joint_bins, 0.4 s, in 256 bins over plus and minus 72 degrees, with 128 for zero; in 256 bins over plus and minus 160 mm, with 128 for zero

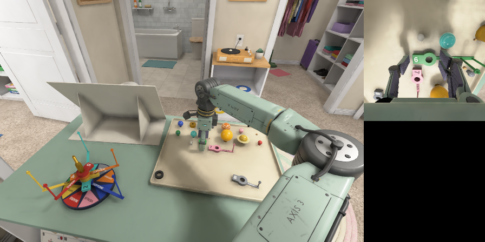R joints 61 102 -91 93 -78 88 -45, 752 -133 28, 0 0 -100, 97 -24 0, 69. Torso joints 539. Base. Camera 243 -6 532, 79 -6 -61, -7 -100 0

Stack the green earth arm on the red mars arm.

128 128 128 128 128 128 128 104 128 128 128 128
